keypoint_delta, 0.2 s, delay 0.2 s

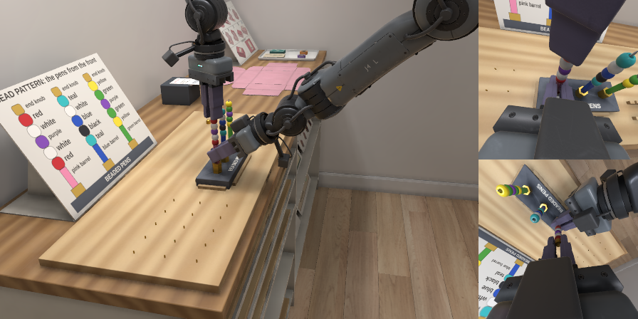R -69 316 925, 0 100 0, 66 0 -75, 13. L -68 416 925, -79 53 31, 36 0 93, 10. Base. Camera 502, -2 42 91, 100 4 0

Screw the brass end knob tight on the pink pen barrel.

R500500500526500503475500497 L500500500496501490504501509 B500500500
